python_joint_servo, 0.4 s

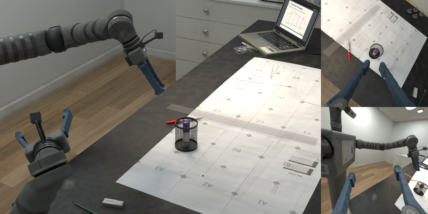R joints 14 36 36 122 -87 124 -92, 310 -276 299, -1 100 -9, 94 4 34, 124. L joints 90 18 -70 76 -142 102 8, 704 26 224, 45 -21 -87, -29 -95 8, 31. Camera 317 -1440 928, 23 86 -46, 96 -26 -1
right.servo_j([0.247, 0.627, 0.632, 2.137, -1.515, 2.171, -1.614])
right.gripper.move(0.124)
left.servo_j([1.579, 0.310, -1.214, 1.325, -2.476, 1.783, 0.142])
left.gripper.move(0.031)

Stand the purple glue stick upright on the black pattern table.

right.servo_j([0.247, 0.626, 0.633, 2.137, -1.514, 2.171, -1.613])
left.servo_j([1.578, -0.018, -1.250, 0.680, -2.442, 1.575, -0.112])
